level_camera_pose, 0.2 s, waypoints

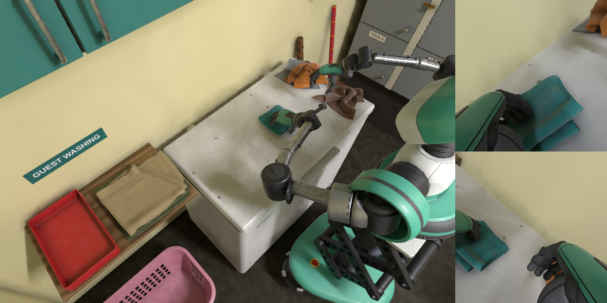R 365 905 938, -13 99 -6, -83 -8 56, 55, tips 15 12 124, 21 82 125, 4 82 125, -13 82 121, -28 84 109. L 215 1034 842, -7 98 17, 65 17 -74, 70, tips 15 -4 124, 21 -90 126, 4 -89 125, -13 -90 122, -27 -90 109. Base. Camera 1906, -3 83 56, 100 4 0
R591726485487599494417492556055t500500500i500500500m500500500r500500500l500500500 L554759460493598517565517426070t500500500i500500500m500500500r500500500l500500500 B500500500

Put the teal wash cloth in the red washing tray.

Rl500499500 L553759461494599515566515426051t501481499i499509500m500505500r500506500l500503500
